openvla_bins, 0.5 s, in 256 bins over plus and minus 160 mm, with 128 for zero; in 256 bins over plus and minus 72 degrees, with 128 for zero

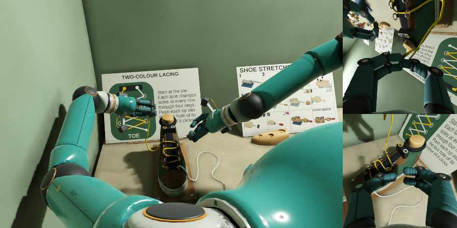R 66 58 911, -66 34 67, 44 -56 71, 13, tips 0 -15 129, 12 14 130, -12 14 131. L -64 -5 915, 74 15 66, -68 23 70, 0, tips 0 7 129, 12 -4 131, -12 -1 130. Base. Camera 613, -5 -90 -44

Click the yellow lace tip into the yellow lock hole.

128 128 128 128 128 128 26 128 128 128 128 128 128 128 128 128 152 126 144 143 129 83 1 128 126 126 128 130 126 128 130 126 128 128 128
